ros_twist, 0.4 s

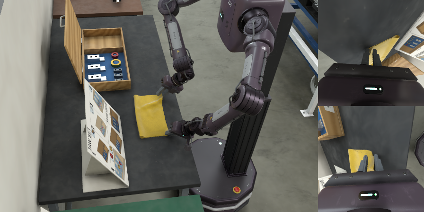R 386 -63 25, 57 -18 -81, -82 0 -57, 19. L 390 216 24, 49 -50 -71, 82 0 57, 10. Base. Camera 678 1366 1348, -14 -70 -70, -99 15 5

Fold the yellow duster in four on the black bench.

right_twist: {linear: {x: -0.002, y: 0.000, z: 0.000}, angular: {x: 0.00, y: 0.00, z: 0.00}}
right_gripper: {position: 0.020}
left_twist: {linear: {x: 0.000, y: 0.002, z: 0.003}, angular: {x: 0.00, y: 0.00, z: 0.00}}
left_gripper: {position: 0.020}
cmd_vel: {linear: {x: 0.000, y: 0.000}, angular: {z: 0.000}}
